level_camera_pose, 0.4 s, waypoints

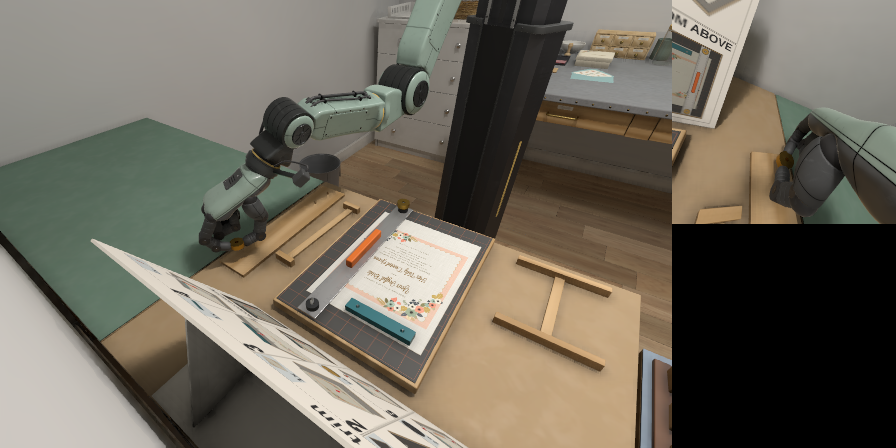R -211 440 493, -7 100 -4, -91 -8 -40, 10, tips 22 36 128, 23 77 131, 8 53 76, -13 50 68. Base. Camera 476, -2 62 78, 100 4 0
R447610373493600496409492460010t500500500i500500500m500500500r500500500 B500500500

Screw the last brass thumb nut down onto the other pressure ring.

R460603363482597484411477462000t501505499i500495498r500502499
